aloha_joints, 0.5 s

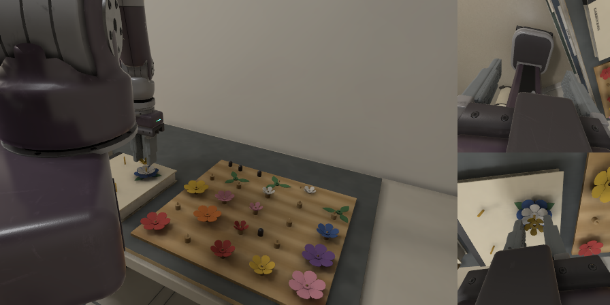R joints 17 44 30 86 0 20 29, 438 -306 101, -1 1 -100, -72 -69 0, 30. L joints -29 19 11 120 0 31 29, 349 29 276, 0 0 -100, 0 -100 0, 94. Torso joints 840. Base. Camera -285 -218 469, 82 -36 -44, -39 -92 4
[-0.506, 0.325, 0.190, 2.086, -0.003, 0.540, 0.509, 1.00, 0.300, 0.767, 0.522, 1.509, 0.006, 0.353, 0.499, 0.32, 0.840, 0.000, 0.000, 0.000]

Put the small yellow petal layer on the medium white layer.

[-0.506, 0.326, 0.190, 2.086, -0.002, 0.540, 0.508, 1.00, 0.303, 0.795, 0.525, 1.489, 0.007, 0.341, 0.495, 0.31, 0.840, 0.000, 0.000, 0.000]
